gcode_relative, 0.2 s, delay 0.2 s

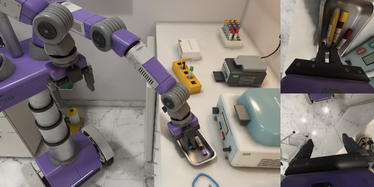R 429 27 270, 0 0 -100, 0 100 0, 94. L 697 281 32, 34 10 -94, 33 92 21, 17. Camera 898 -142 714, -53 49 -69, 68 73 -1

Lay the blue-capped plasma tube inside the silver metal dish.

T1 G91 G1 X0.0 Y0.1 Z0.0
T2 G91 G1 X-0.1 Y0.1 Z0.0 A0.0 B0.0 C0.0 S31.8
